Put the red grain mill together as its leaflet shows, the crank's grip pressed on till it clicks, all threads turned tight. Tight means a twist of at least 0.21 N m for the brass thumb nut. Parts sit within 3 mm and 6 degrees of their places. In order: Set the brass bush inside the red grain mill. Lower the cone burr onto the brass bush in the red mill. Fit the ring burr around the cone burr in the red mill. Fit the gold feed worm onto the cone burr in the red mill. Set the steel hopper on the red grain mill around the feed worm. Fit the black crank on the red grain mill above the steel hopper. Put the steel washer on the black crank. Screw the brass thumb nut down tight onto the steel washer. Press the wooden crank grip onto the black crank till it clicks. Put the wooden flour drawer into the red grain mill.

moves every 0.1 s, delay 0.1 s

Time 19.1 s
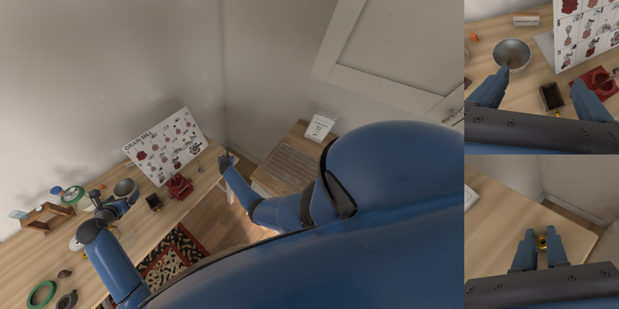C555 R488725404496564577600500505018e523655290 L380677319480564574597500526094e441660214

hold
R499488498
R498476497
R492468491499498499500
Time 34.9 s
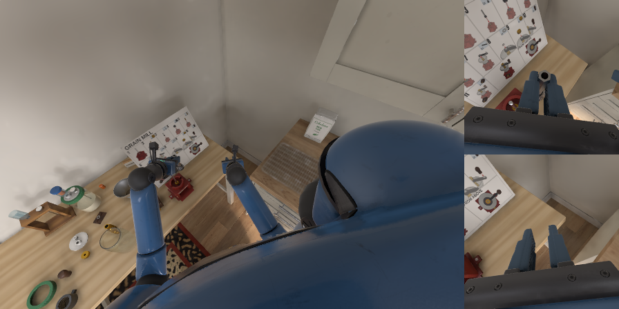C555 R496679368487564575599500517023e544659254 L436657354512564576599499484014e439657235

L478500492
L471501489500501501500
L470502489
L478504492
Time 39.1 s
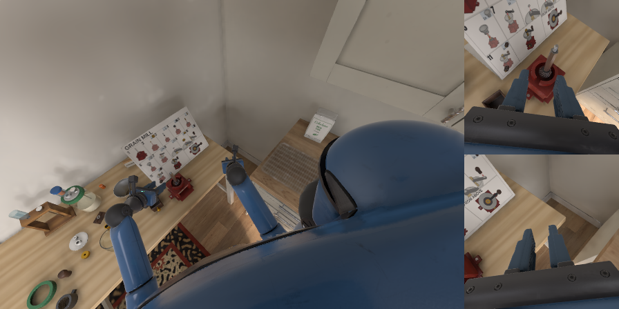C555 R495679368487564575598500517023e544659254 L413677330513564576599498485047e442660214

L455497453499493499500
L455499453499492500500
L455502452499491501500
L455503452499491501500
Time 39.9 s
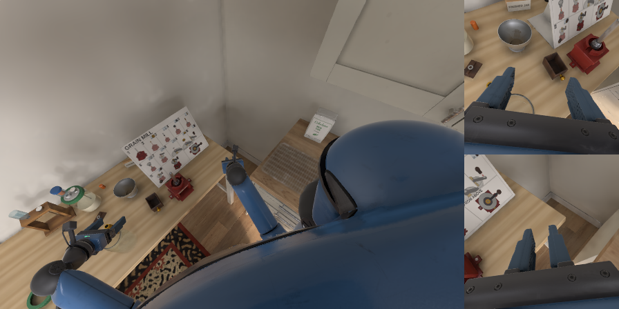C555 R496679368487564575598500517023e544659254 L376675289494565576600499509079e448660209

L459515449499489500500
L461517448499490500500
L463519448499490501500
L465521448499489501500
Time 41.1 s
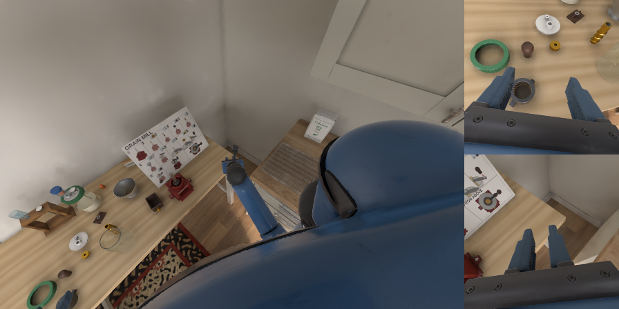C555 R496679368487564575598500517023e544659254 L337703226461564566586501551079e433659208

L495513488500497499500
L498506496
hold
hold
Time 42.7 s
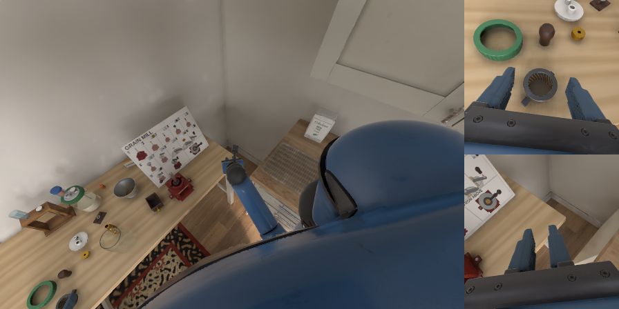C555 R496679368487564575598500517023e544659254 L330718225458564564584500555079e425658206

L497509501
hold
hold
L499503498500499500460
L499503498500500500460
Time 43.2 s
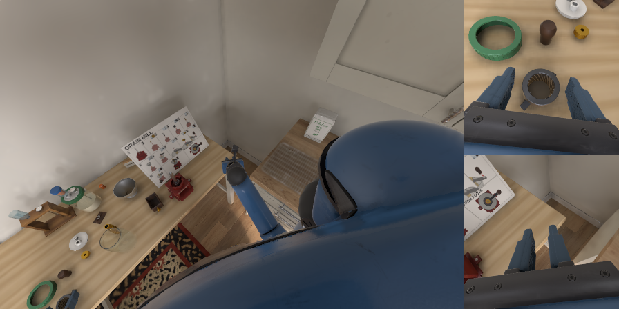C555 R496679368487564575599500517023e544659254 L330721226458564564584500555079e423658206

L499503499500500500460
hold
hold
L498503498500500500460
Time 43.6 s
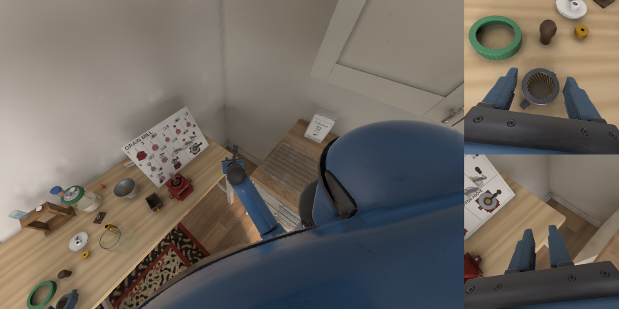C555 R496679368487564575599500517023e544659254 L330721226457564564583500555063e424658206

L498503498500500500490
L498503498500500500490
L498503498500500500490
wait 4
L499491500
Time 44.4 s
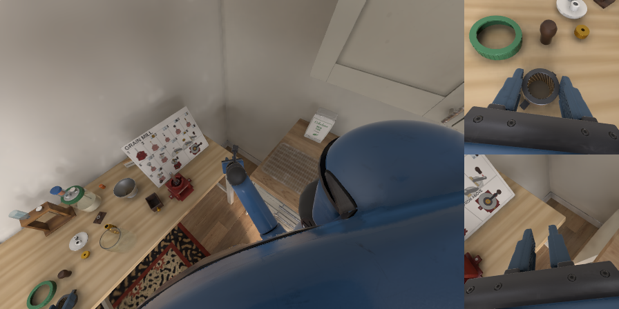C555 R496679368487564575599500517023e544659254 L330721226457564564583500555055e424658206

L500478502
L502468510500502500500
L507463520501503500500
L511460530502503501500
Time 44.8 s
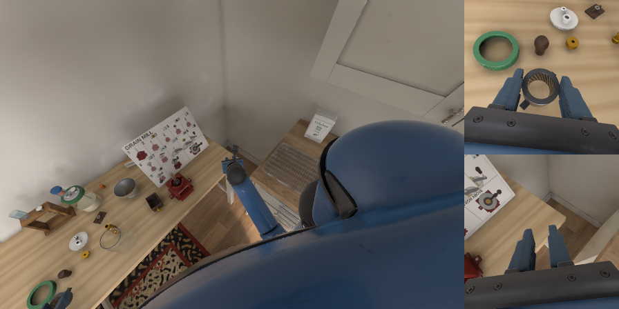C555 R496679368487564575599500517023e544659254 L331710229459565564584500554055e428659207

L515462537501503501500
L519464540501504501500
L521465541502505500500
L523468542502506500500
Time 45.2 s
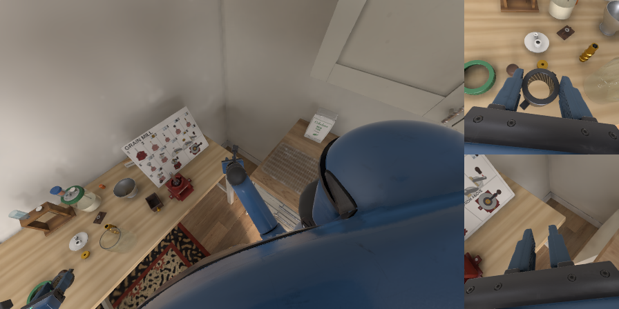C555 R496679368487564575599500517023e544659254 L338693246461564567587500550055e437660211

L525470543501506501500
L528473543501507501500
L530474543502508500500
L531476543502508500500
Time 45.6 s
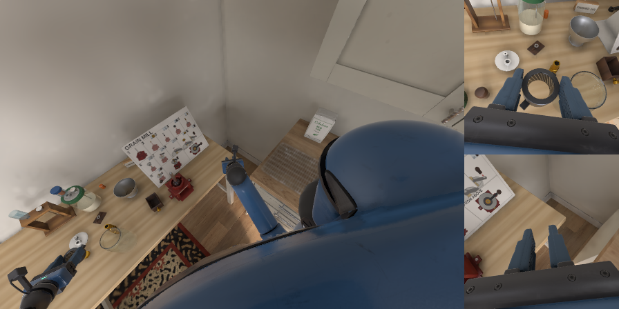C555 R496679368487564575599500517023e544659254 L350680266468563571591500541055e444660211

L532477543502509501500
L533479543502509501500
L535480543502509500500
L536482542502510500500
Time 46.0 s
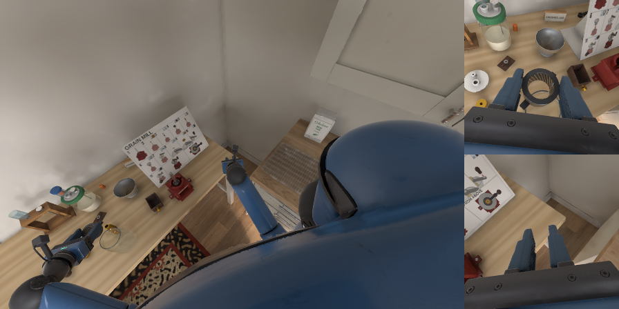C555 R496679368487564575599500517023e544659254 L365670286477562575596500530055e447660210

L537483542502511501500
L538484543502511501500
L539486542502510500500
L539487542502510500500
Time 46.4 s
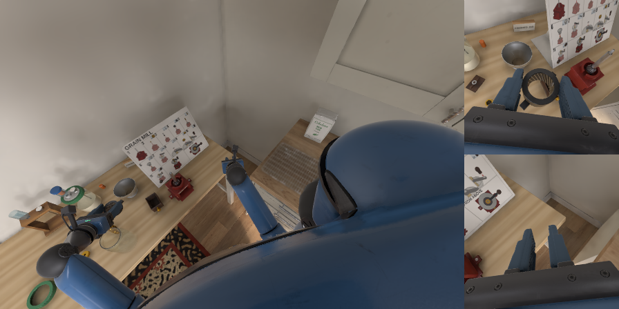C555 R496679368487564575599500517023e544659254 L382662305488560579599501515055e446660209

L540489542502510500500
L540492542502510499500
L540495542501509499500
L539498543500508500500
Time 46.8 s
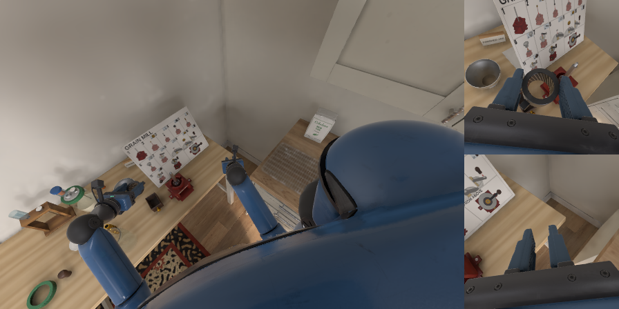C555 R496679368487564575599500517023e544659254 L400658324500559581600500501055e441660213

L538502543499507500500
L536510542498505500500
L532517539497503501500
L523523529497502501500
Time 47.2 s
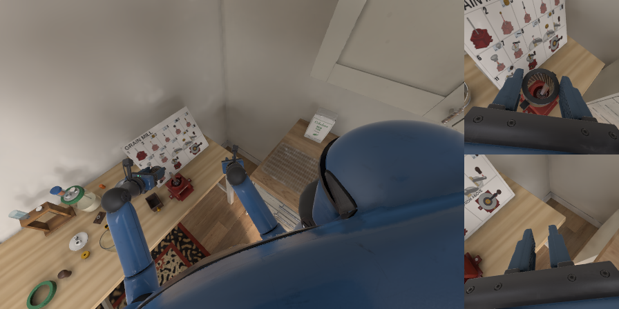C555 R496679368487564575599500517023e544659254 L417661343506561579600499492055e438659223

L513528517497501501500
R498500497 L504533507
L499536501
L498538498
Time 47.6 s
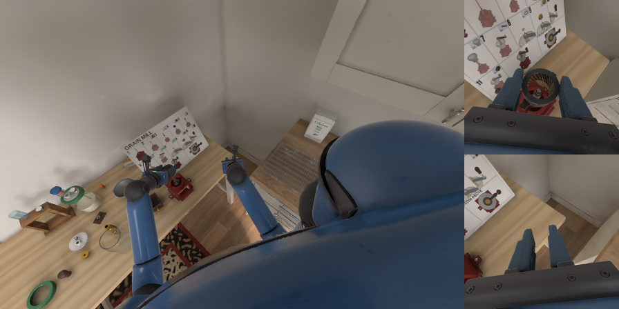C555 R495679368487564575599500517023e544659254 L422674351507564576600500491055e438658228

L498538497
L499536498
L499533498
L498526498
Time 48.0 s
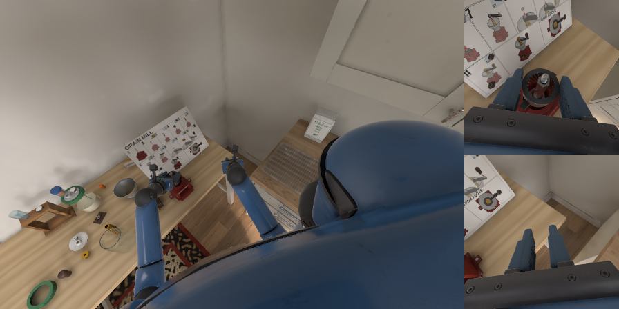C555 R496679368487564575599500517023e544659254 L422690351507564577600500491055e439659225

L498519497
L499509497
hold
L499500498
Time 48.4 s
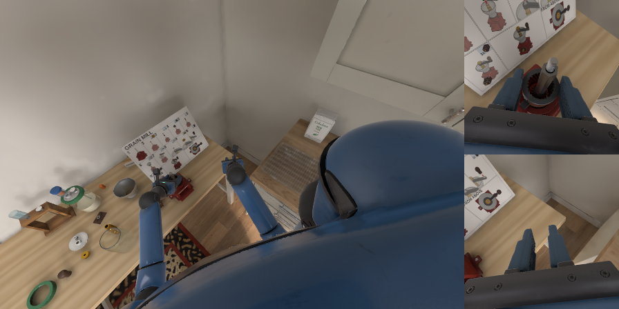C555 R496679368487564575599500517023e544659254 L422697351507564576600500491055e439659225

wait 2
L499501497
L499502497500501500500
L499505497
L498507498
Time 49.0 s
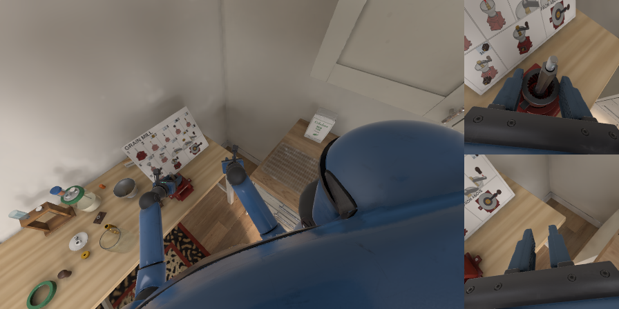C555 R496679368487564575599500517023e544659254 L422697351507564576600500491055e439659225

L499508498
L499508498
L499508498
L499507498
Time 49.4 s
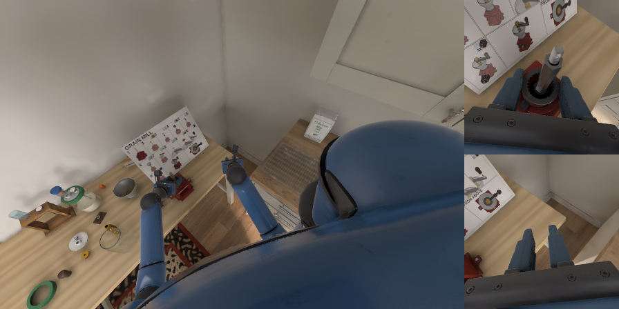C555 R496679368487564575599500517023e544659254 L422701351507564576600500490055e439659225

L499504497
hold
hold
L499500498
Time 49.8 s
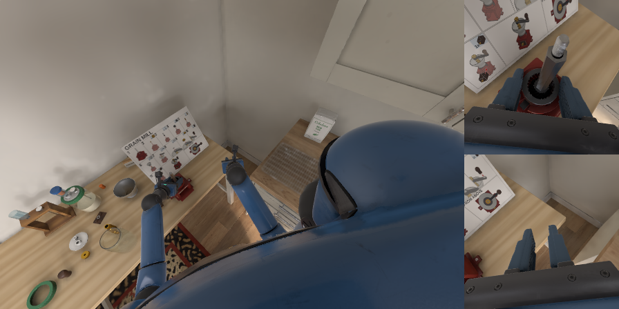C555 R496679368487564575599500517023e544659254 L422703351507564576600500490055e439659225

hold
hold
hold
L499499498
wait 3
L499500498500500500514
hold
hold
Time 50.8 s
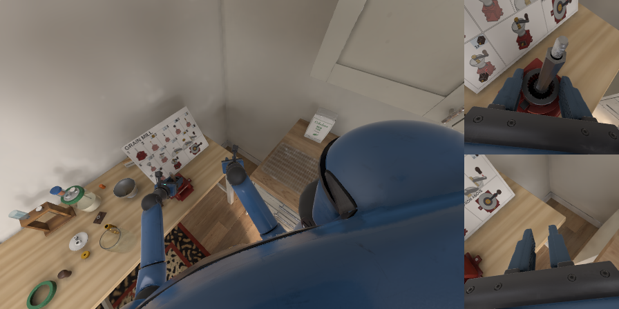C555 R496679368487564575599500517023e544659254 L422703351507565576600501490055e439659225

hold
hold
hold
L499498493
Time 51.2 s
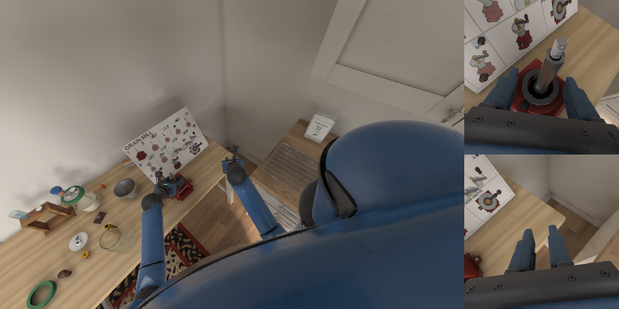C555 R495679368487564575599500517023e544659254 L422702351507564576600501490069e439659225

L498490485
L495483477
L492480471500502499500
L484478468501504498474
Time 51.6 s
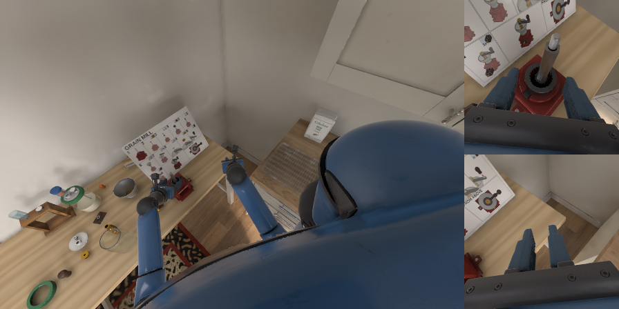C555 R496679368487564575598500517023e544659254 L421697344507564576599500490069e440659220

L473478468501506498500
L462482470501506498500
L453486472501505499500
L448489474502504500500
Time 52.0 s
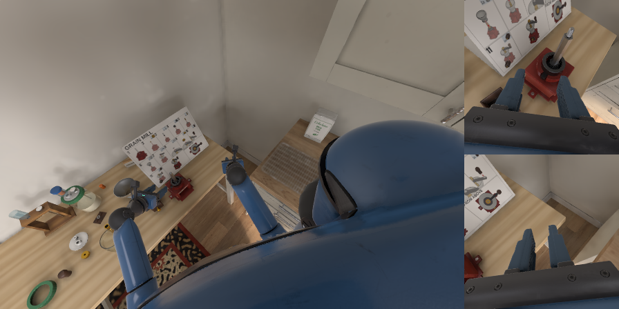C555 R495679368487564575598500517023e543659254 L409687331515563576598498482044e441660215

L445491475502503501500
L444494475501502502500
L445497475500502502500
L445500474500502502500
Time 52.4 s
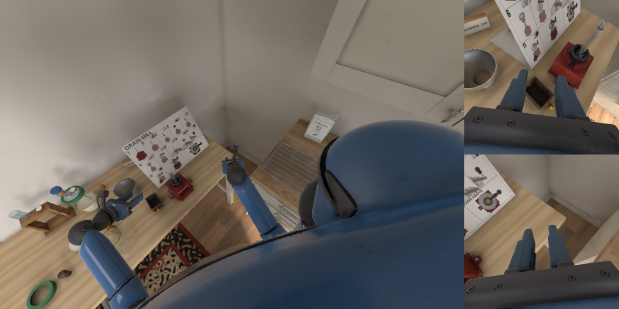C555 R496679368487564575598500517023e544659254 L386683320517561577597500478043e435659218

L446502474500503501500
L447504473499504501500
L449507471498505501500
L452512469498506500500
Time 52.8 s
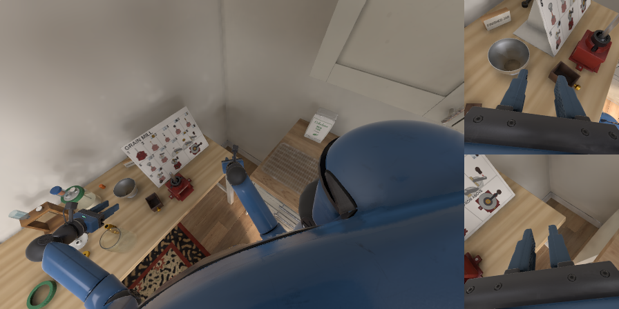C555 R496679368487564575598500517023e544659254 L363684309520562576596502472043e422657223

L457516468498508499500
L466520468498510499500
L478524470498512499500
L490525476498512500500
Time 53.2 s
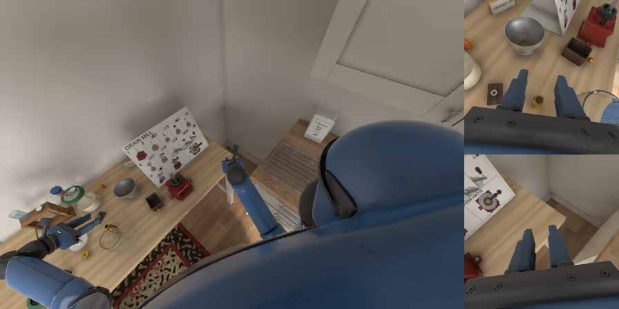C555 R496679368487564575598500517023e544659254 L347691295531563571591500460043e404650225

L500523484498510501500
L504516491499507501500
L502508495
hold
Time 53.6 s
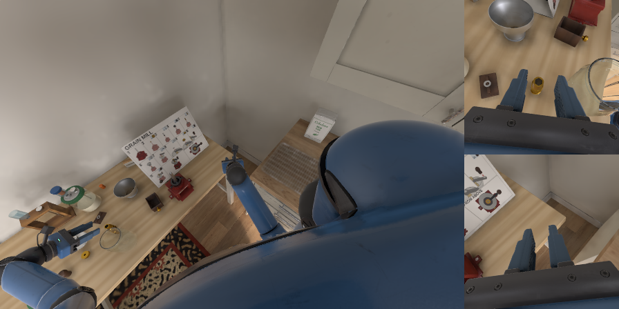C555 R496679368487564575598500517023e544659254 L347698290540564566585500448043e396646225

hold
hold
hold
hold
L498503500
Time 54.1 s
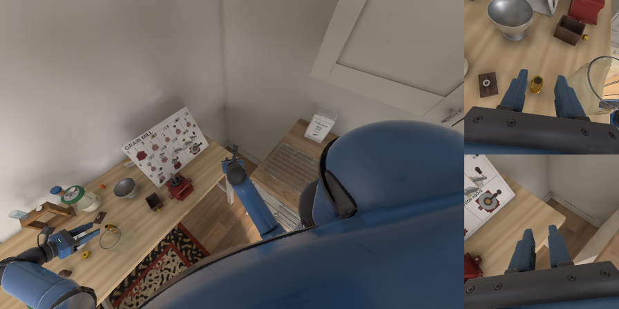C555 R496679368487564575599500517023e544659254 L347698289540564566585500448043e396646225

hold
hold
hold
L500511503500496500500
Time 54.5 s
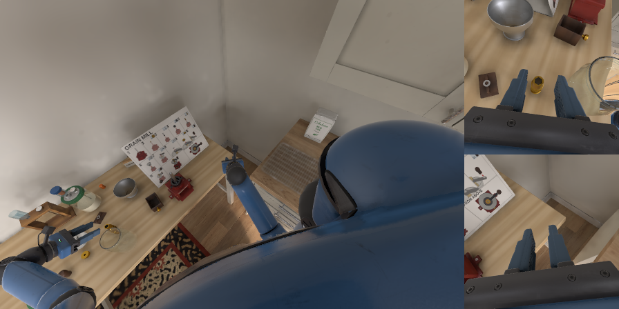C555 R496679368487564575599500517023e544659254 L346698290540564566585500448043e396645225

L502520506500492500500
L504525508500494500500
L504524510
L503519509
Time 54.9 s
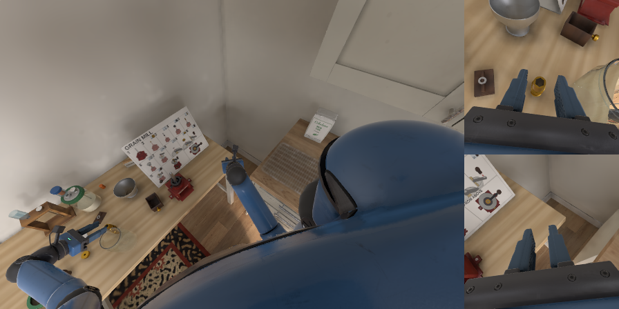C555 R495679368487564575599500517023e544659254 L348706293535564568589500455043e398647225

L501514505
L499509502
hold
hold
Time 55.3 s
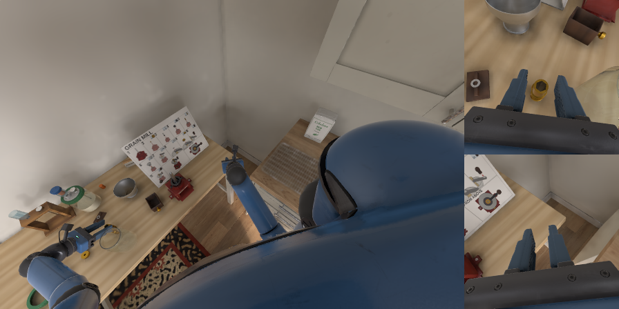C555 R496679368487564575599500517023e544659254 L349711295535564568589500455043e397646227

L499501499500500500460
L499502499500500500460
L498502499500500500460
L498502499
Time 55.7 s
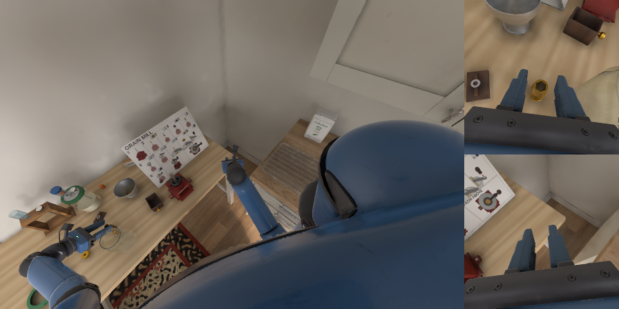C555 R496679368487564575599500517023e544659254 L349711295534564568589500455043e397646227

hold
L499502499500500499473
hold
L499502499500500500500
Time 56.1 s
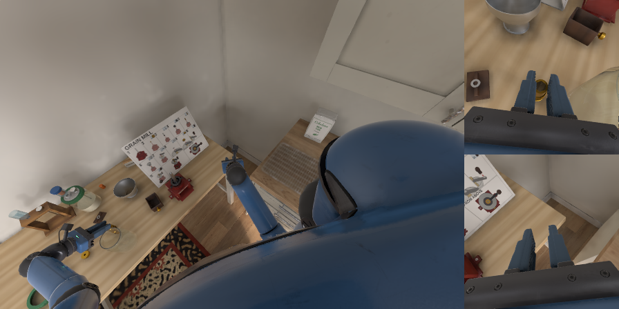C555 R496679368487564575599500517023e544659254 L349711295535564568589500455021e397646227

hold
L498502499
hold
hold
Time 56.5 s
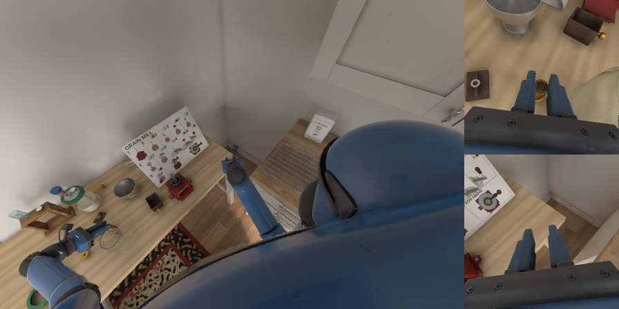C555 R496679368487564575599500517023e544659254 L349711295535564568589500455021e397646227

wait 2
L498491499
L498479500500499500500
L499469505501497500500
L502463512501494500500
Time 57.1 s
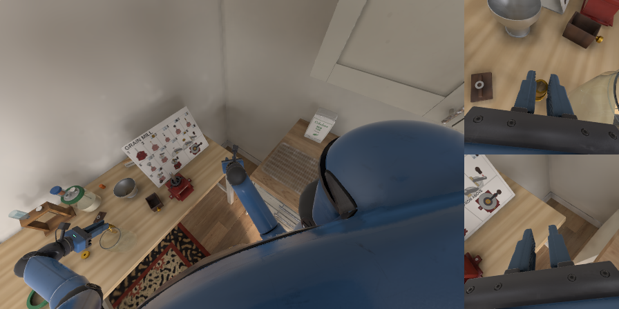C555 R496679368487564575599500517023e544659254 L349706295534565568590500456021e399647226

L509463520500493500500
L516467527500492501500
L523471534500492502500
L529474536500493502500
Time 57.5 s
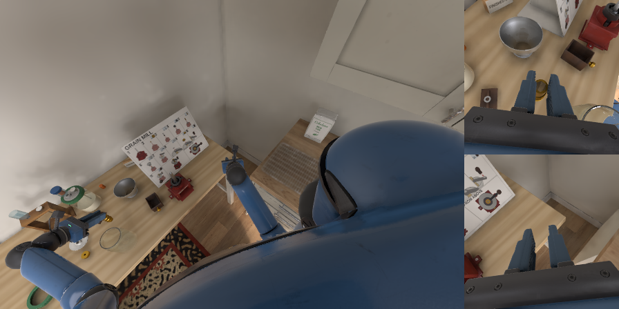C555 R496679368487564575599500517023e544659254 L353690304526565571594501465021e409652226

L533477536500494502500
L535479535500495501500
L537480535500496501500
L538481534501497501500
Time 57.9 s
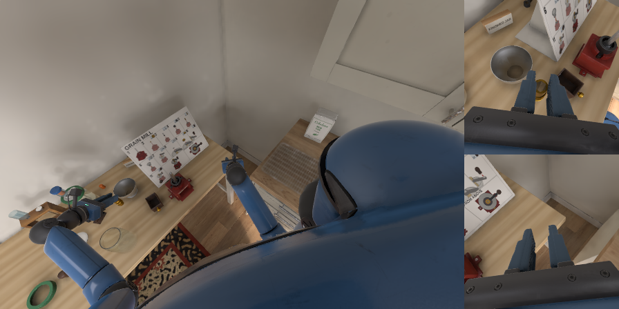C555 R496679368487564575599500517023e544659254 L367680321517567572597503474021e419655228

L539482533501497500500
L540482532501498500500
L542482530502498500500
L543482529
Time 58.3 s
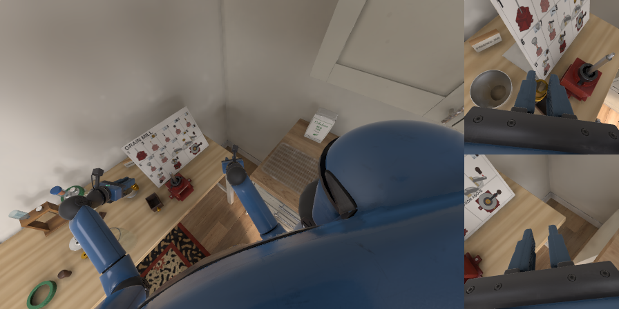C555 R496679368487564575599500517023e544659254 L385671336513567573598505479021e425656231

L544482527502499498500
L544482525502498498500
L544484522501498498500
L542485518500498497500
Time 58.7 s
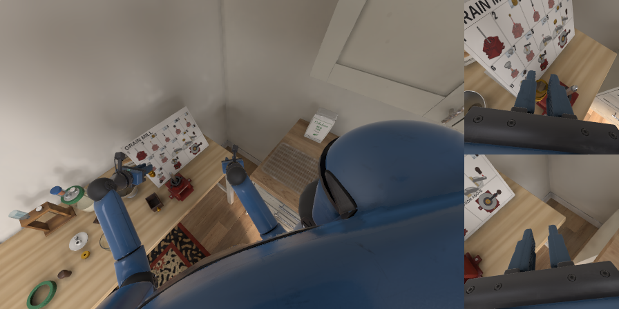C555 R496679368487564575599500517023e544659254 L405663349512565575598504482021e430656235

L533488512
L522492506501499498500
L510496501
hold
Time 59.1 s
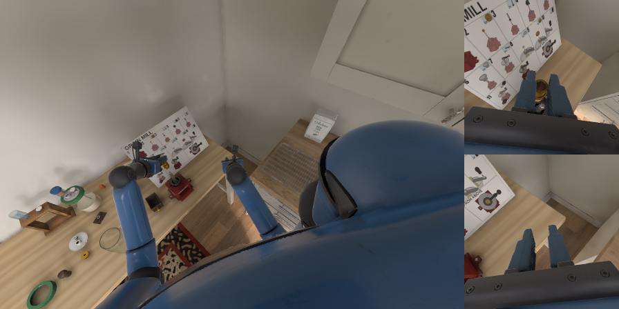C555 R495679368487564575599500517023e543659254 L420658356512564576599501484021e433655238

hold
L498501498
hold
hold
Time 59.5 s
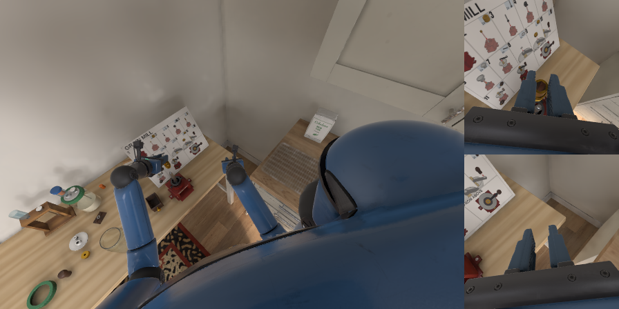C555 R496679368487564575599500517023e544659254 L421657356512564576599500484021e434655239

L500500498
L500499497
hold
hold
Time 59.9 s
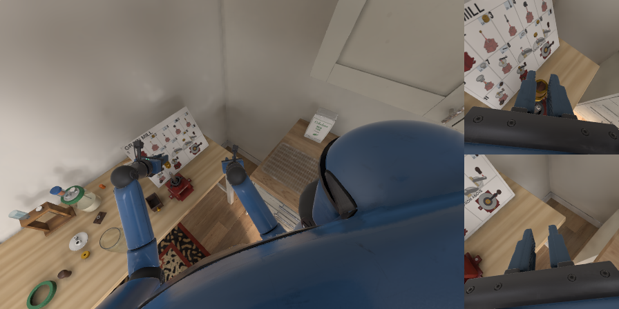C555 R496679368487564575599500517023e544659254 L421657356512564576599500484021e434655238

hold
L501501489500500501500
L504502481
L503506484500500501500
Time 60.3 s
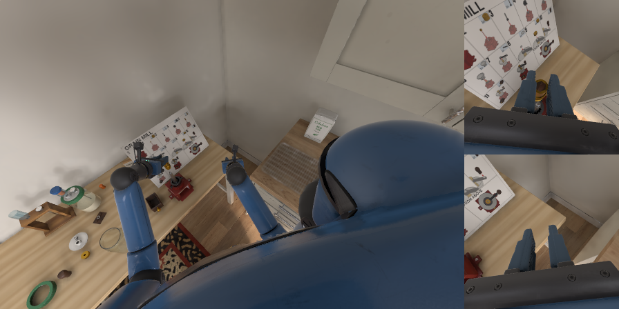C555 R496679368487564575599500517023e544659254 L422657353511564576599501484021e434656237

L501510491
L499513495
L499514498
L498509499
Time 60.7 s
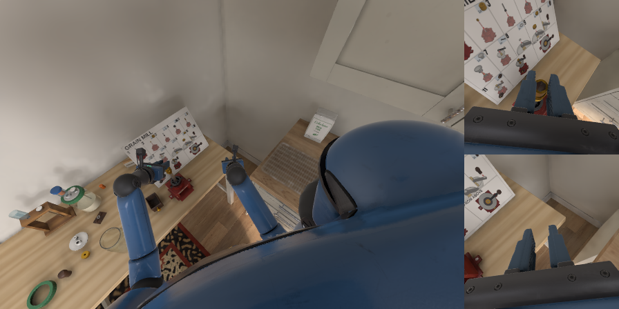C555 R495679368487564575599500517023e544659254 L422662351511564576599502484021e436657232

hold
hold
hold
hold
